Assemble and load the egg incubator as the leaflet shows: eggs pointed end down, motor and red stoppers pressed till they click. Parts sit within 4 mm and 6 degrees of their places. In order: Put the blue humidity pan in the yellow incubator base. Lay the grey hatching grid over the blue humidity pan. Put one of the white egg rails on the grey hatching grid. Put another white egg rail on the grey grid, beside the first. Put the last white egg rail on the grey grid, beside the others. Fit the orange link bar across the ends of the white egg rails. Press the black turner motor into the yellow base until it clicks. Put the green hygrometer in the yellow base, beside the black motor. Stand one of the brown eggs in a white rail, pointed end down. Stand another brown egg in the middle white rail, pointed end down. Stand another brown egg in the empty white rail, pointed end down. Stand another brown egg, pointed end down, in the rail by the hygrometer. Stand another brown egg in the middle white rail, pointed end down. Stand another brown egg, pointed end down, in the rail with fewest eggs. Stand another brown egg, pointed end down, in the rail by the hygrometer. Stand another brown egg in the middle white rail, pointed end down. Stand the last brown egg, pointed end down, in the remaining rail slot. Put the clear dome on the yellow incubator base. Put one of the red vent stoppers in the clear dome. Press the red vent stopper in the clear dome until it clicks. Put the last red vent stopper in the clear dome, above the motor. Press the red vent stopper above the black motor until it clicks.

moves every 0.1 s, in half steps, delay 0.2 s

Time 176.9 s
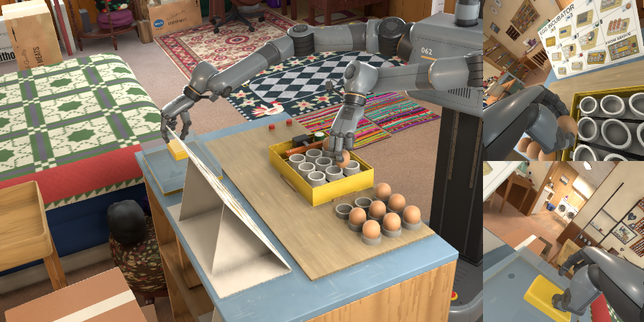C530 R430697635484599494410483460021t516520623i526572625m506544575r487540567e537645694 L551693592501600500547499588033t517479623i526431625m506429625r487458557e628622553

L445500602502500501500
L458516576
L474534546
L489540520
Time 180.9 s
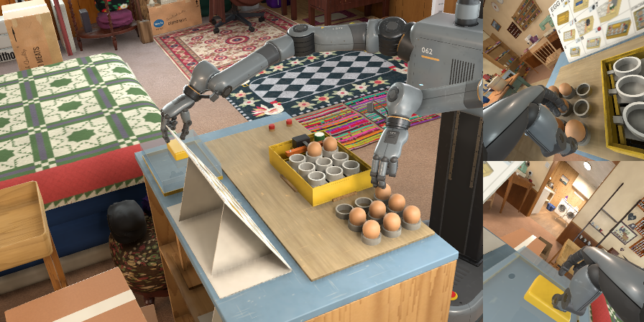C530 R430697635484599494410483460021t516520623i526572625m506544575r487540567e537645694 L581705570501600500548500588053t517488624i527419625m506419625r487460567e655624533

L500538500t500497500i500503500m500503500
L502534501t500495500i500505500m500505500
L500526503502500501500t500495500m500505500
L499514502t500495500i500505500m500505500
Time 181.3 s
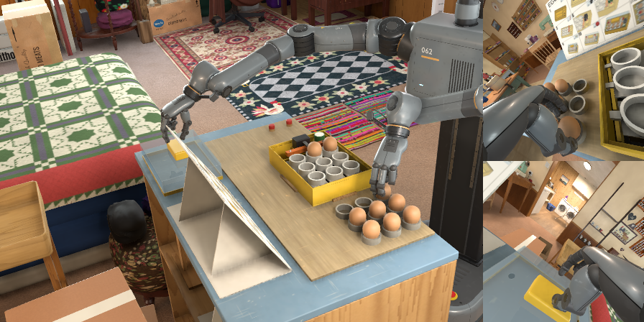C530 R430697635484599494410483460021t516520623i526572625m506544575r487540567e537645694 L581713570501600499548500588049t517486624i526421625m506421625r487460567e652628533

Lt500496500i500505500m500505500
Lt500496500i500505500m500505500
Lt500496500i500505500m500501500
Lt500501500i500505500
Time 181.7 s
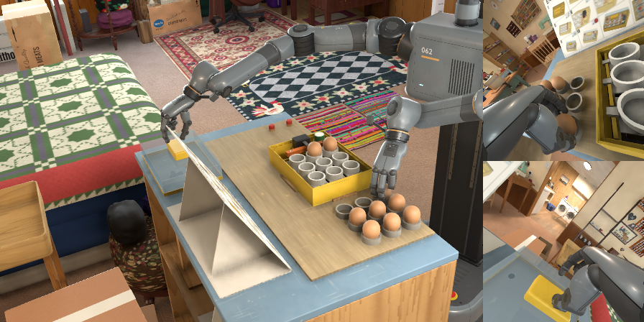C530 R430697635484599494410483460021t516520623i526572625m506544575r487540567e537645694 L581714570500600500548500588039t517482624i526427625m506426625r487460567e652630533

Li500502500
Lt500495499m500504499
Lt501489498i500502499m500505498r500500497
Lt500493499i500501499m500503499
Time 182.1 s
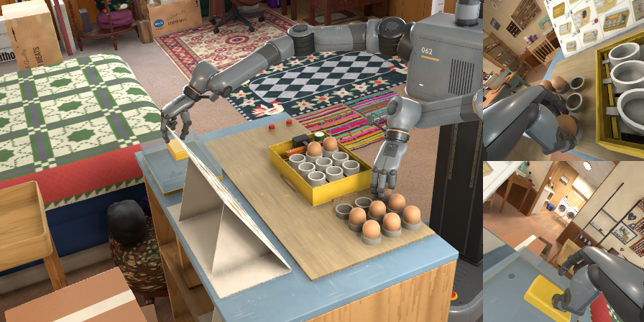C530 R430697635484599494410483460021t516520623i526572625m506544575r487540567e537645694 L581714570500600500548500588038t517483624i526429625m506427625r487460567e652630533

Lt500493499i500502499m500503499r500500497
Lt500493499i500503499m500504499r500500497
Lm500505499r500500497
Lt501492499r500500497
